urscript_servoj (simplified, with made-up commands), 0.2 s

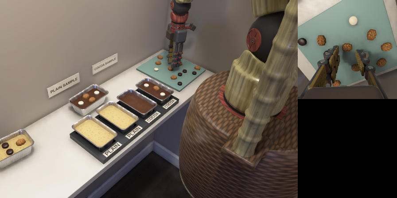R joints 36 37 40 74 0 28 -102, 520 -352 61, 0 0 -100, 91 -40 0, 41. Torso joints 426. Base. Camera -101 669 796, 45 -62 -64, -77 -63 7
servoj([0.6243, 0.6535, 0.6903, 1.2995, -0.0035, 0.4923, -1.7764])
rq_move(177)
set_torso([0.426])
set_base([0.000, 0.000, 0.0000])

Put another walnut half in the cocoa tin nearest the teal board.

servoj([0.6239, 0.6578, 0.6907, 1.2969, -0.0047, 0.4904, -1.7826])
set_base([0.000, 0.000, -0.0002])
